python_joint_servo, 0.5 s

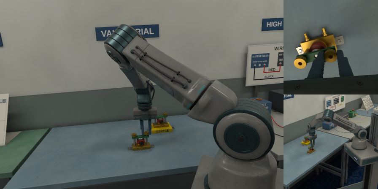R joints 4 55 -53 100 54 54 168, 467 -334 82, 0 0 -100, -93 -38 0, 24. Torso joints 566. Base. Camera 74 470 489, 44 -87 -24, -90 -44 -6
arm.servo_j([0.062, 0.965, -0.917, 1.748, 0.943, 0.942, 2.939])
arm.gripper.move(0.024)
torso.move(0.566)
base.move(0.000, 0.000, 0.000)

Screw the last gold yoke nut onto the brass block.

arm.servo_j([0.141, 0.889, -0.790, 1.739, 0.810, 0.884, 2.355])
arm.gripper.move(0.036)
